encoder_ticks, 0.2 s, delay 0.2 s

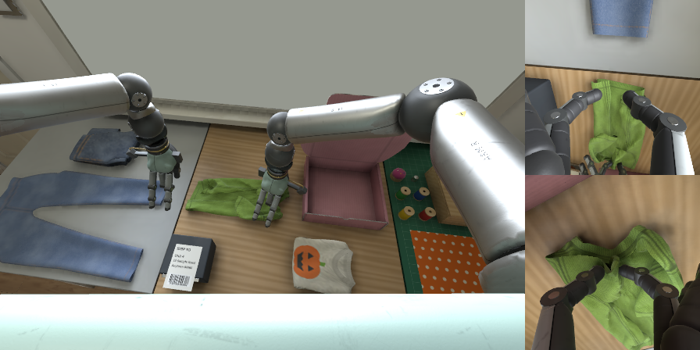R joints 81 11 -116 83 -61 -3 8, 491 -39 37, -4 2 -100, -90 43 5, 17, tips 0 -19 144, 23 101 130, 0 16 145, -23 98 133. L joints 87 43 -110 92 -72 0 -50, 514 278 112, -8 2 -100, 99 -15 -8, 25, tips 0 22 145, 23 -103 129, 0 -21 146, -23 -101 130. Torso joints 796. Base. Head 0 57. Camera 126 1 749, 54 0 -84, 0 -100 0
2972,2179,730,2993,1354,2015,2139,17,0,-19,144,23,101,130,0,16,145,-23,98,133,3041,2537,802,3096,1223,2047,1484,25,0,22,145,23,-103,129,0,-21,146,-23,-101,130,796,0,0,2048,2047,2699

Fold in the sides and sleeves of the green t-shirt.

2972,2179,730,2993,1354,2015,2139,0,0,-6,139,23,91,139,0,-2,138,-23,91,138,3041,2537,802,3096,1223,2047,1484,26,0,22,145,23,-103,129,0,-20,146,-23,-103,129,796,0,0,2048,2047,2699
